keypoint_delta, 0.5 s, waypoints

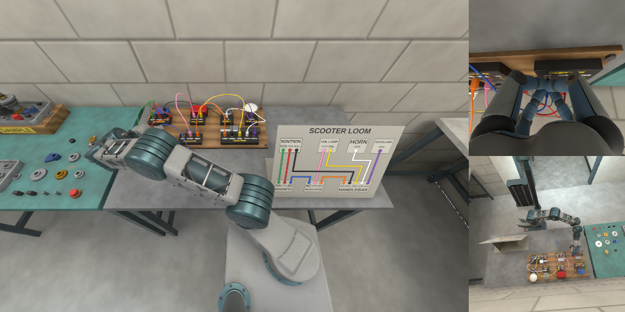R -359 625 535, 10 70 70, -66 -48 58, 11, tips 0 -12 152, 6 0 150, 0 19 156, -16 0 155. Base. Head 2 56. Camera 1535, 0 83 56, 100 0 0

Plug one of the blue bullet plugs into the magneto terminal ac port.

R500509501494495506509507493t500504498i494500495m500480489r519500489 B500500500
